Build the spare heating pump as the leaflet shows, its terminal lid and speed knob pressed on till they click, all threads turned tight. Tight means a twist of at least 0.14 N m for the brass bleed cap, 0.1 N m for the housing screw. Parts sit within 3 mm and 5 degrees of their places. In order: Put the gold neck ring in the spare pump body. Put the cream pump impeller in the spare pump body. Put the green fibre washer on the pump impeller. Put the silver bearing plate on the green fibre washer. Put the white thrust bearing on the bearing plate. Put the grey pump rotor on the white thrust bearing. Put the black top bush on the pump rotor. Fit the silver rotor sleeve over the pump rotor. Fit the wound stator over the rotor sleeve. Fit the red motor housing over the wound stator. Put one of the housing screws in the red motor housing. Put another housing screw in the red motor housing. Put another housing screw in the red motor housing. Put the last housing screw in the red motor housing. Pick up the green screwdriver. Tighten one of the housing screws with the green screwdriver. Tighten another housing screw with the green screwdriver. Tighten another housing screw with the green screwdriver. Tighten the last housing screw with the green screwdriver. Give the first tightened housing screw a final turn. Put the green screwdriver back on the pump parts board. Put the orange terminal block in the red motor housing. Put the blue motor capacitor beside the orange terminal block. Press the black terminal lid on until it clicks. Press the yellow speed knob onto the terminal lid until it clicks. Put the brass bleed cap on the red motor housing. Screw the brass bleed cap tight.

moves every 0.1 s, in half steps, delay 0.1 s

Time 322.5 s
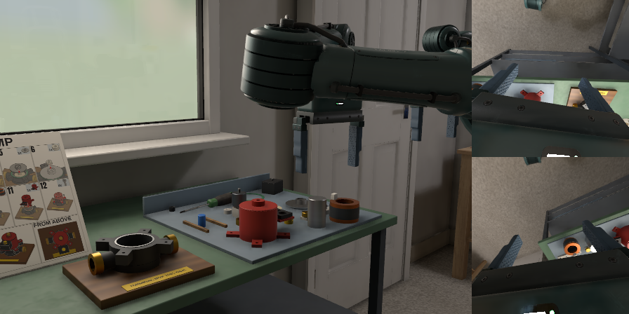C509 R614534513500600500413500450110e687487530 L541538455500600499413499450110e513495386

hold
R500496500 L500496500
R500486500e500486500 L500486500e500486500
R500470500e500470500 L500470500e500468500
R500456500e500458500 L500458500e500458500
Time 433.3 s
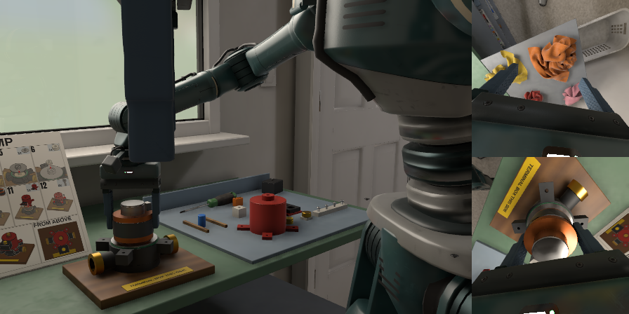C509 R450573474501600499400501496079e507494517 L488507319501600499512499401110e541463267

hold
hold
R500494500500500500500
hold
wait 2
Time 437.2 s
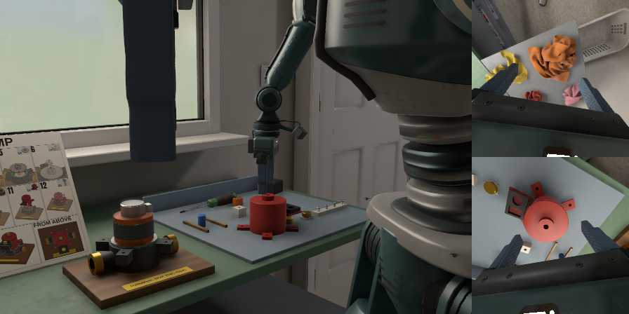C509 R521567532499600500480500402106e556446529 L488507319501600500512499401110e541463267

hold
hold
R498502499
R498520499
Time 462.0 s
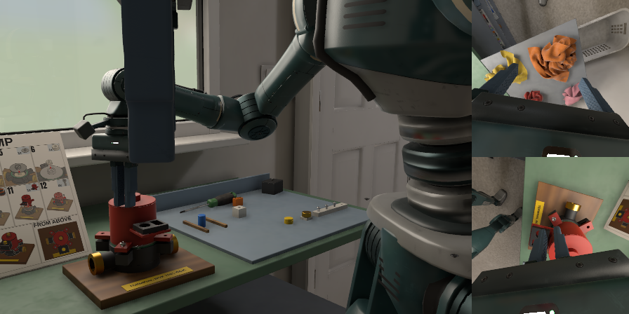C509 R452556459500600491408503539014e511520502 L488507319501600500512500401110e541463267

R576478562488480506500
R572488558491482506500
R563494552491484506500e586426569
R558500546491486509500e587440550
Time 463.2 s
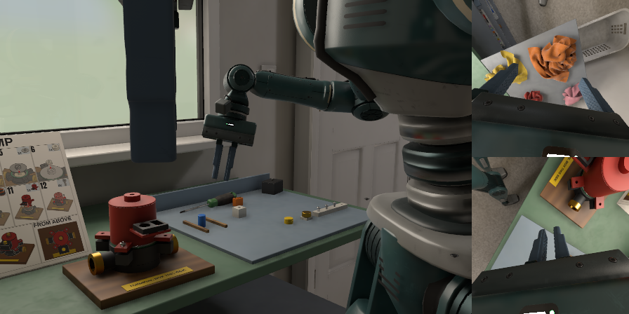C509 R495554496481595477402481504014e577510514 L488507319501600500512500401110e541463267

R579522578515484513500e575536404
R580524577517484510500e559534407
R580526577520484507500e542528420
R580528577519482504500e529520435
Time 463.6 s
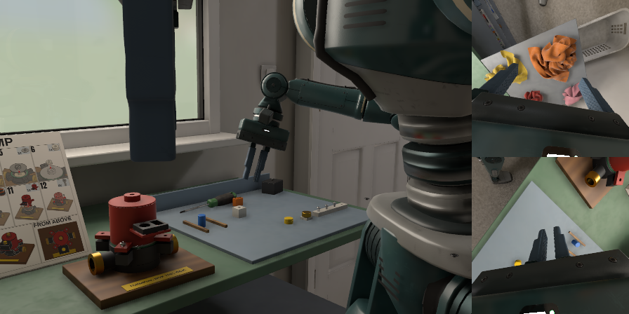C509 R512558513474595485405472489014e594515495 L488507319500600500512499401110e541463267

R579528576517482500500e519514449
R579530576517482497500e514506466
R579530576516482494500e507506476
R582530575516482492500e510496490
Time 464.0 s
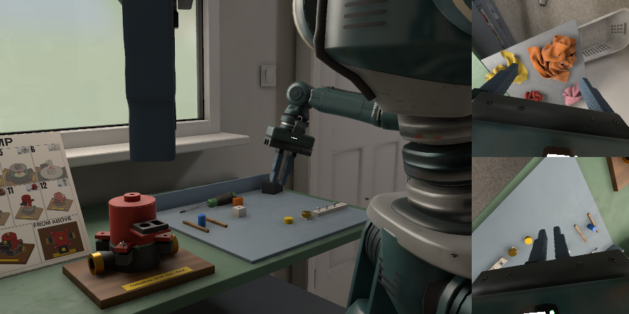C509 R529564529475597494407474473014e599518484 L488507319500600500512499401110e541463267

R580530574515482489500e501500498
R582532575512480486500e497498508
R580532574508480486500e498488520
R579532576506480485500e496484529
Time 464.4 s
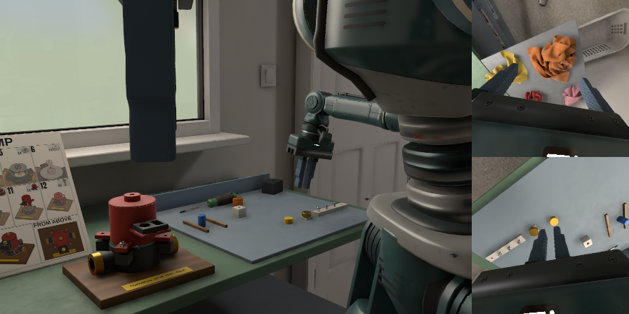C509 R546570544483599499410484459014e600518483 L488507319500600500512500401110e541463267

R576532576506480485500e485496531
R576534576504480483500e482496536
R573536574502480487500
R571538573502480487500
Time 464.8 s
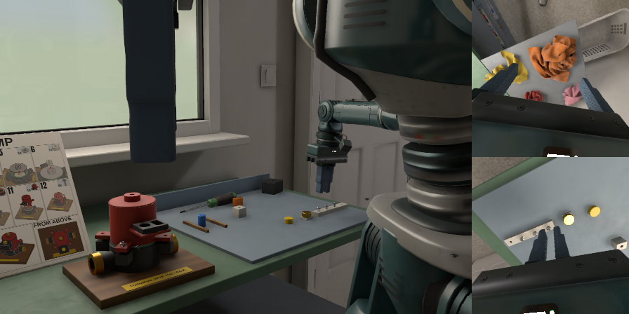C509 R563577560493600500416495446014e597516491 L488507319501600500512500401110e541463267

R557536565501484488500
R535532554500488493500
R516520536501492496500
hold
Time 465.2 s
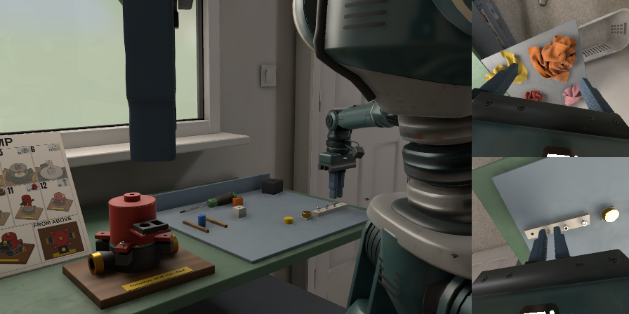C509 R574584573499600500423499437014e592513501 L488507319500600500512500401110e541463267

hold
hold
R500514500500500500508
R500526500
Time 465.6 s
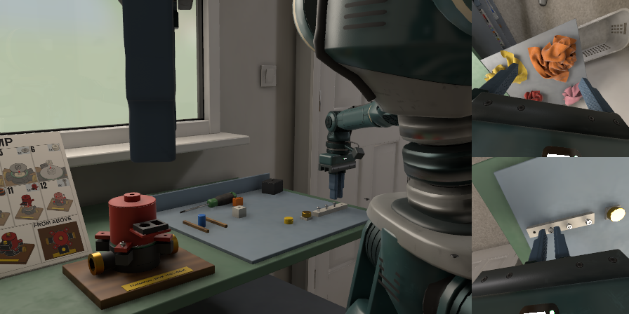C509 R574585574500600500423500436014e590512503 L488507319500600500512499401110e541463267

R497526500
R497520500
hold
R500504500
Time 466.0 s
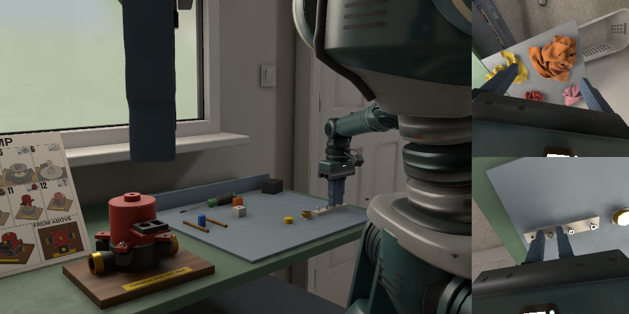C509 R574590573500600500423500436022e588514503 L488507319501600500512499401110e541463267

hold
hold
R500500500500500500486
hold
hold
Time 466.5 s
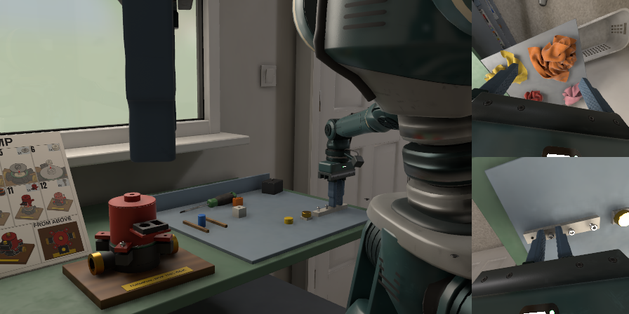C509 R574590574500600500423500436015e588514503 L488507319501600500512499401110e541463267

hold
R500496500
R500482500
R497466498500498500500
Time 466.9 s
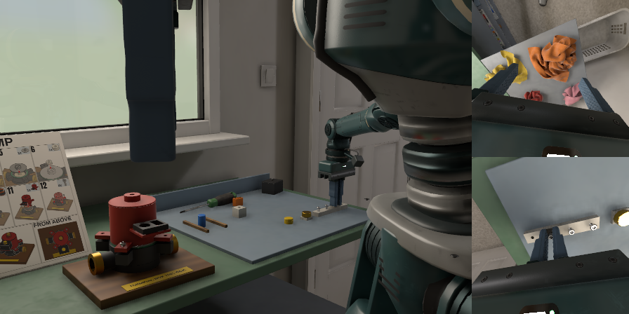C509 R574589574500600500423500436010e588514503 L488507319501600499512499401110e541463267

R488460486500494500500
R472462473500488500500
R453468452500482500500
R436470438500478500500
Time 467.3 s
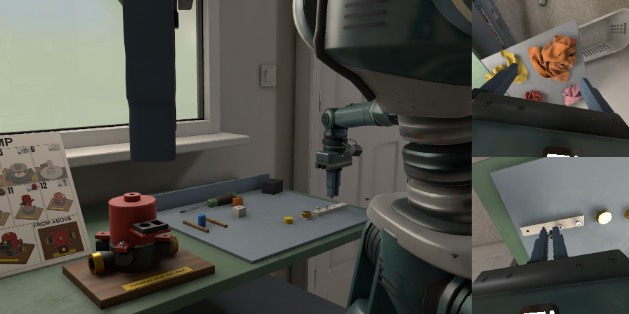C509 R570581570500600500427500431010e592512501 L488507319500600499512499401110e541463267

R428476429500476500500e513518465
R424480427497476500500e500530466
R423482426497476500500e495526472
R423484426500476500500
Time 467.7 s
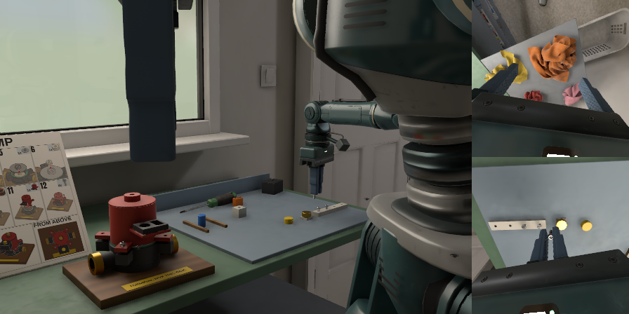C509 R554576555500600500440500420010e595516493 L488507319501600499512499401110e541463267

R421486424500474500500
R423488426497474500500
R423488426497474500500
R423490426500476500500
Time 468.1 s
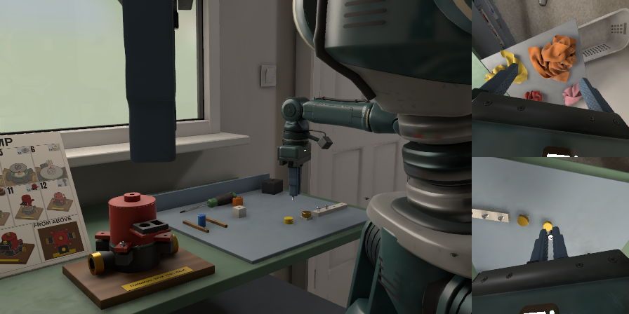C509 R538573539500600500456500410010e595519490 L488507319501600499512499401110e541463267

R423490426500476500500e481506516
R423490426499476502500e475504524
R423492426497474500500
R423492426497474500500
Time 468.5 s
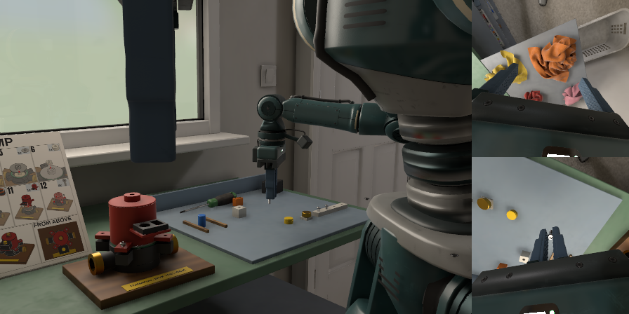C509 R521571523500600500473500404010e591520493 L488507319501600499512499401110e541463267

R423492426500476500500
R423494426500476500500
R422494427500476500500
R422494427499476502500e426514528
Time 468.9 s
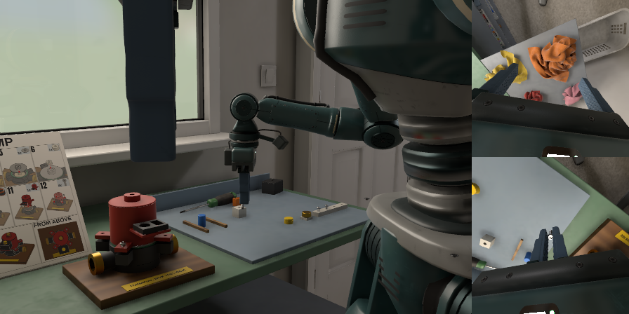C509 R504570507501600500492500400010e580524499 L488507319500600499512499401110e541463267

R420496426499474502500e418498543
R423498426498474499500e413492544
R424498427498476499500e407502525
R423498426497476500500e402504514
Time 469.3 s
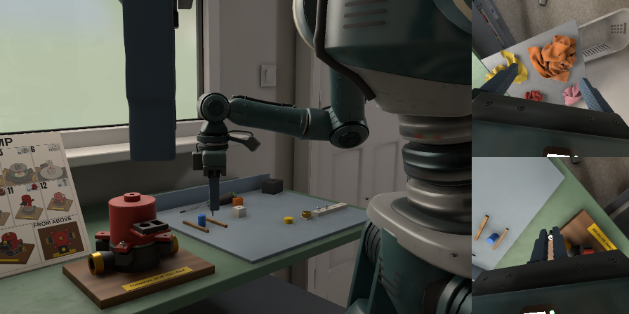C509 R488569492501600500510500401010e562525507 L488507319500600499512499401110e541463267

R424502427499476502500e399502507
R429504435500478500500
R439508444497480500500
R452512456497484500500
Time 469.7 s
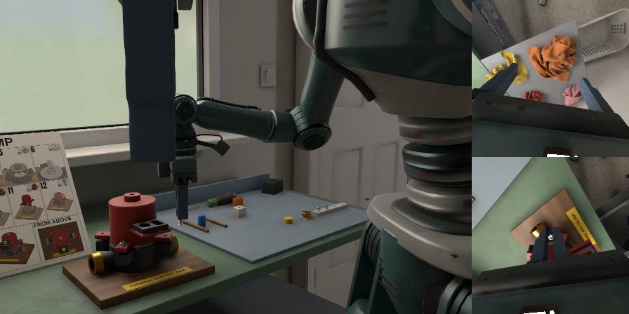C509 R472570477501600500527500404010e541526508 L488507319500600499512499401110e541463267

R473510476
hold
hold
hold
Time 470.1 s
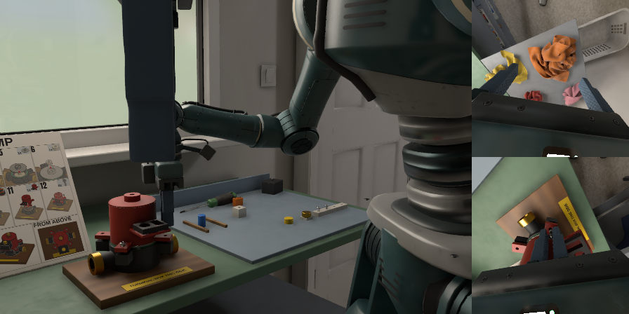C509 R467571473501600500532499405010e534528504 L488507319500600499512499401110e541463267

hold
hold
R500504500
R502508501
R502512501
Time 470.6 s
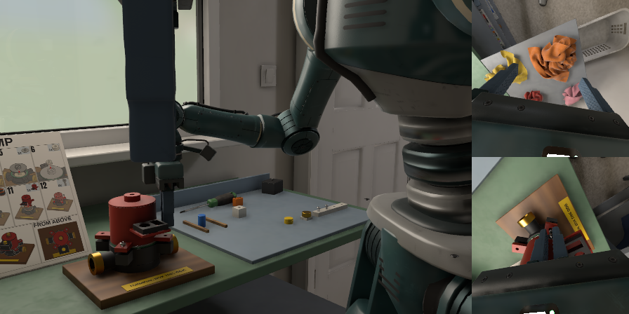C509 R467572473501600499532499405010e534528504 L488507319500600500512499401110e541463267

R500512500
R500512500
R500512500
R501510498
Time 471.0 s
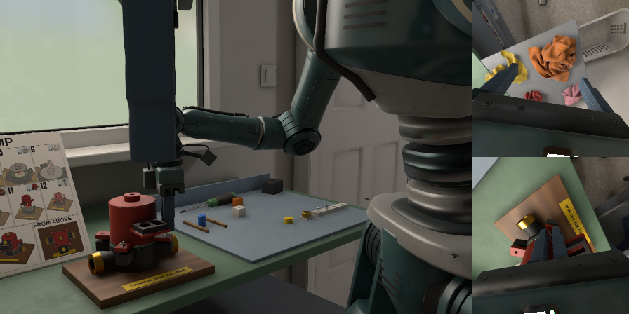C509 R467574473501600499532499405010e535528504 L488507319501600500512499401110e541463267

R501510498
R501512498
R500512500
hold
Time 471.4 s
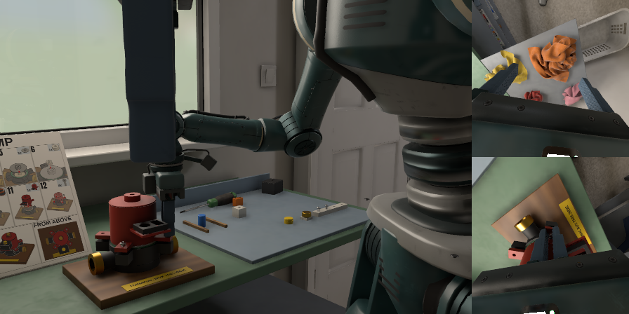C509 R467577473501600500532499405010e535529503 L488507319501600500512499401110e541463267

hold
R500502500500500500503
hold
R502500501
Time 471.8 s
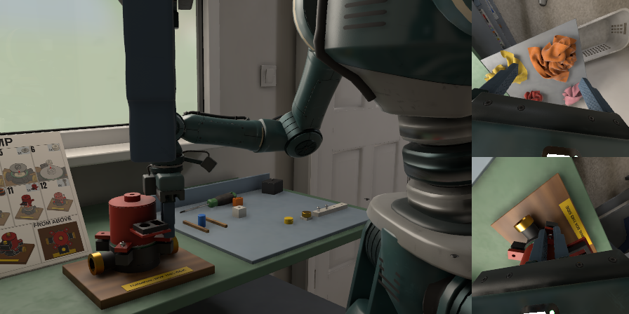C509 R467577473501600500532500405013e535529503 L488507319500600500512499401110e541463267

R502492501
R505482503
R517480517500498500500
R537484534500494500500
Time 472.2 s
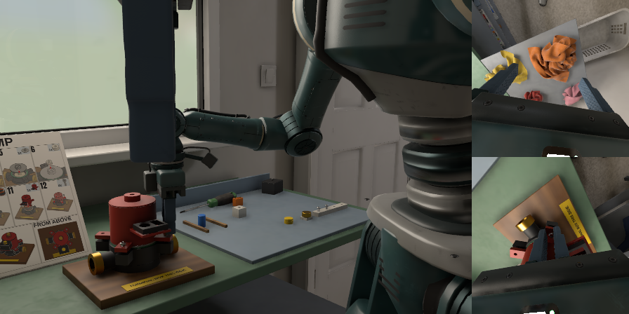C509 R468574473501600500532499405013e535529504 L488507319501600500512499401110e541463267

R558490553500492500500
R570494567500492500500
R576498573500492500500
R577500574500492500500e595452528
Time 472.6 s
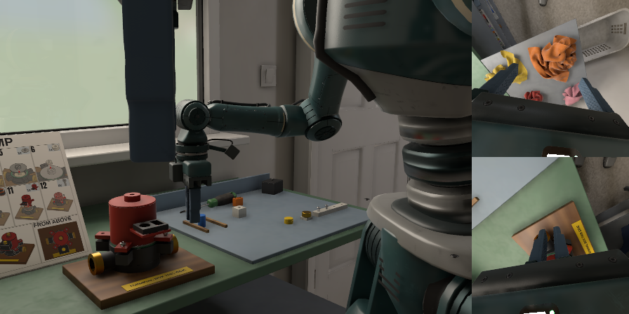C509 R481573485501600500537499407013e548521513 L488507319501600500512500401110e541463267

R579502576500492500500
R579504576500492500500
R577506574501492498500
R579508576501492498500
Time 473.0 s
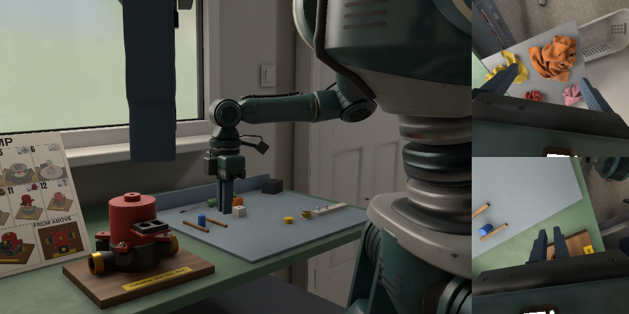C509 R497573501500600499543499410013e568511517 L488507319501600500512500401110e541463267

R578508577501492498500e582480470
R578506577503492500500e577508447
R578506577503492500500e567528433
R578508577501492498500e551534431
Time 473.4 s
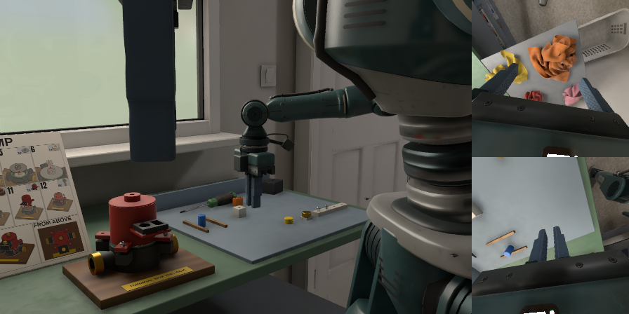C509 R514574518500600500548500412013e586507510 L488507319501600500512499401110e541463267

R578510577500492500500e536534435
R576510576500492500500e522536442
R577512574501492498500e515522459
R576512576501490498500e509512474
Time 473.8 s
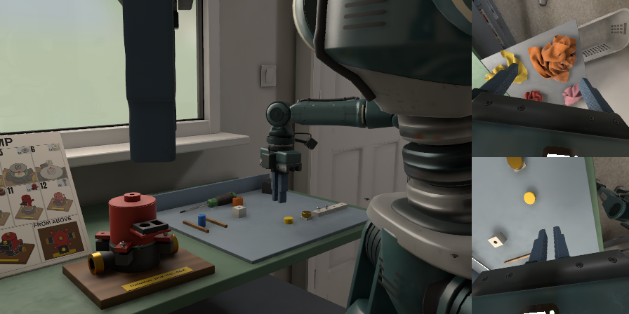C509 R531576534500600499553499415013e594515496 L488507319501600500512499401110e541463267

R576512576503490500500e505506486
R576512576501492498500e507494500
R576512576501492498500e505482513
R575512578502492501500e495492514
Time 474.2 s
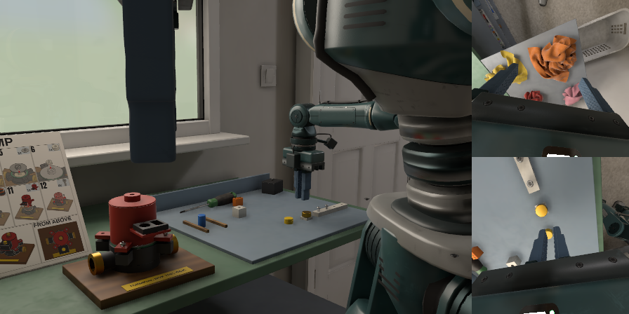C509 R547578550500600499558499419013e596515493 L488507319501600500512499401110e541463267

R574516575502492501500e486504512
R571518570501492498500e484500523
R557520558501492498500
R542520544
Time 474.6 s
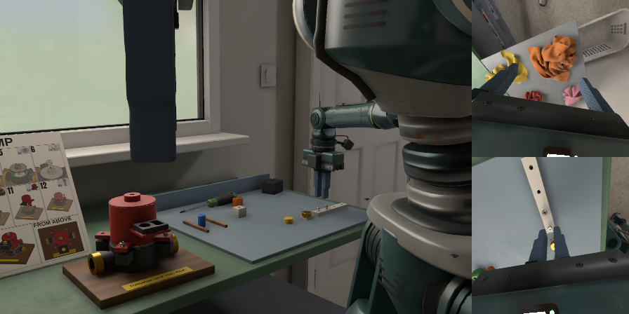C509 R563582565500600499563500422013e594514497 L488507319501600500512499401110e541463267

R523514523
R506504509501498498500
hold
R500500500
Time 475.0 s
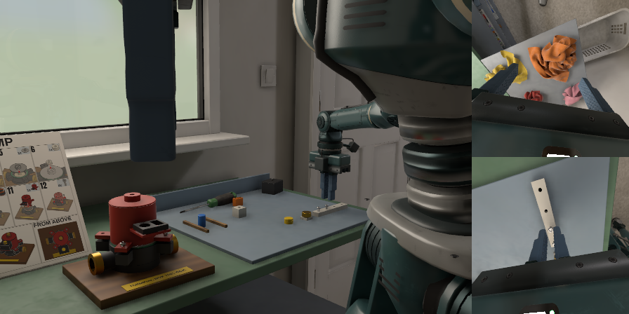C509 R567584569500600500564500423013e592513501 L488507319500600500512499401110e541463267

R501502498500500500509
R500514500
R499526502
R499528502
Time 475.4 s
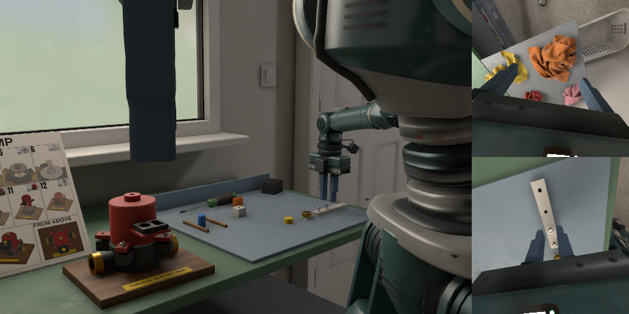C509 R567586569500600500564500423022e591513501 L488507319500600500512499401110e541463267

R500524500
R500512500
hold
hold
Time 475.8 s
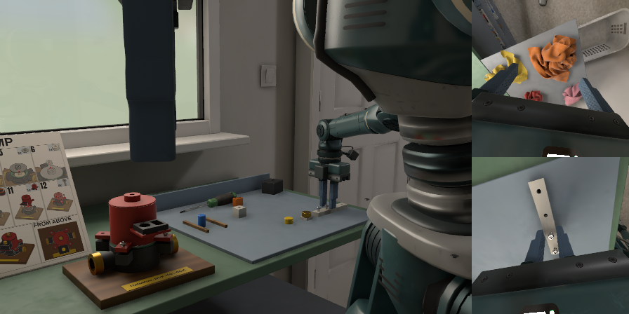C509 R567590569500600500564500423022e589515501 L488507319500600500512499401110e541463267

R500500500500500500486
hold
hold
hold
hold
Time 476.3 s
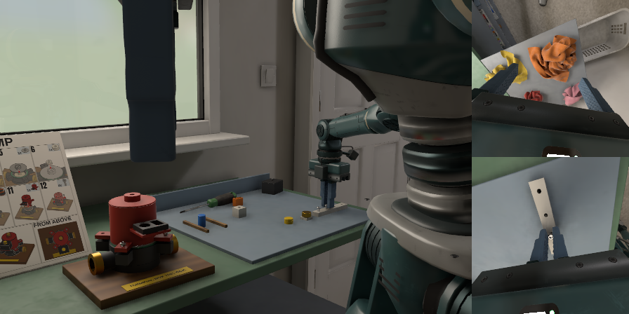C509 R567590569500600500564500423010e589515501 L488507319501600500512499401110e541463267

R500500500500500500497
R500492500
R500474500
R492462494
R476460483500496500500
R454464468500490500500
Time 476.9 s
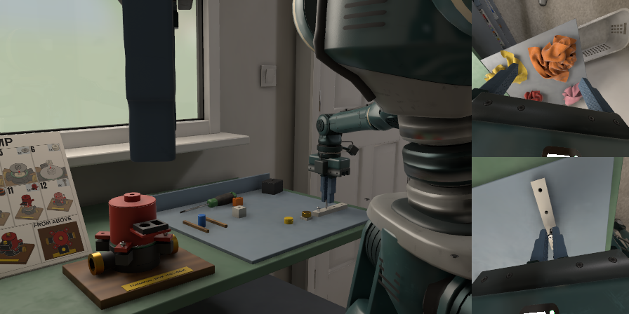C509 R567585569500600500564500423010e591514501 L488507319500600499512499401110e541463267

R432468454500486500500
R418472447499486502500
R411476442499486502500
R408482440500486500500
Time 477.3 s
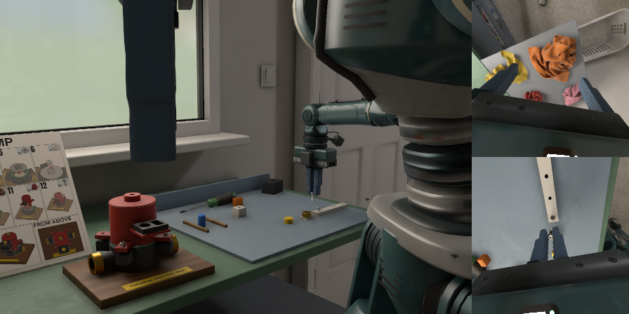C509 R553578561500600500571500429010e594514498 L488507319501600499512499401110e541463267

R408484440500484500500e479518502
R408484440497484500500
R408486440497484500500
R410488441500486500500
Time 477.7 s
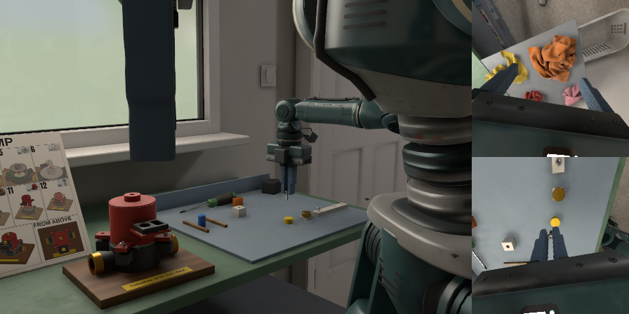C509 R534575548500600500578500438010e590517499 L488507319500600499512499401110e541463267

R408488440500486500500
R408488440499484502500
R408490440499484502500
R409492438500484500500e437518519
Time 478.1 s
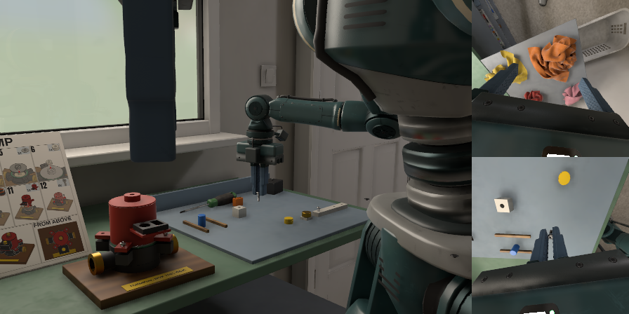C509 R514572535500600500585500447010e582519503 L488507319501600499512499401110e541463267

R409492438500484500500
R408492440499486502500
R408494440497486500500
R411494439498486499500
